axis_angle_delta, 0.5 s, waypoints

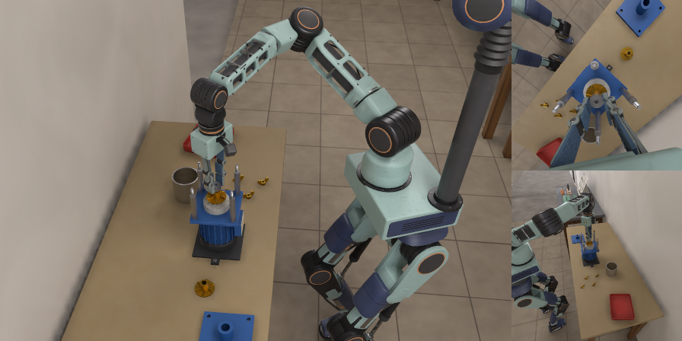R 491 -73 240, 0 -1 -100, 80 61 -1, 27. Base. Camera 649 969 1212, -19 -72 -66, -97 25 0

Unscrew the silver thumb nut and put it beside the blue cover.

position: 0.0 0.4 -0.1; rotation: 0.01 0.02 1.00 58.3; gripper: 1.2
base: 0.0 0.0 0.0
